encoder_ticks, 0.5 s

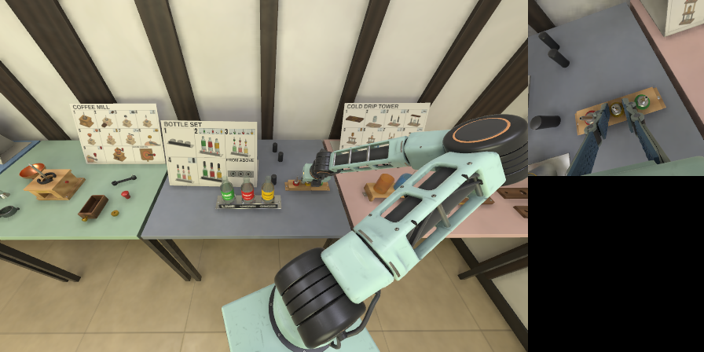R joints 85 62 56 122 58 -35 81, 470 -306 47, 46 -21 -86, -42 -91 0, 30. Torso joints 373. Base. Camera -7 106 729, 63 -25 -74, -37 -93 0
3013,2756,2680,3433,2711,1655,2975,30,373,0,0,2048

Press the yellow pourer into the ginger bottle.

3023,2734,2698,3441,2747,1659,2953,18,374,0,0,2048
